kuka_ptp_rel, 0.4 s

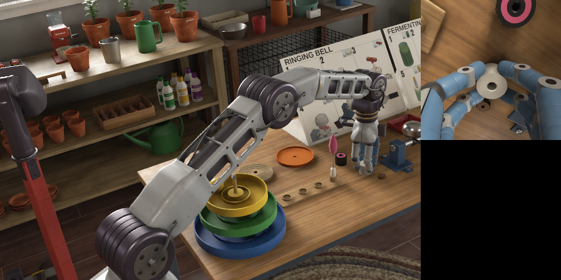R joints 11 60 50 0 70 -21, 1043 -140 28, 0 -1 -100, 98 18 0, 12, tips 19 -13 146, 18 15 146, -18 18 146, -18 -16 147. Torso joints 351. Base. Camera -135 -679 835, 63 62 -48, 65 -75 -12

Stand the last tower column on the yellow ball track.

PTP_REL {A1 0.00, A2 -0.47, A3 -0.34, A4 0.00, A5 0.79, A6 -0.01}
GRIP(0.0)
SET_thumb({thumb_x 0.2, thumb_y 4.3, thumb_z -2.1})
SET_index({index_x 0.0, index_y -8.4, index_z -4.4})
SET_middle({middle_x 0.0, middle_y -7.4, middle_z -4.2})
SET_ring({ring_x 0.0, ring_y 8.6, ring_z -4.3})
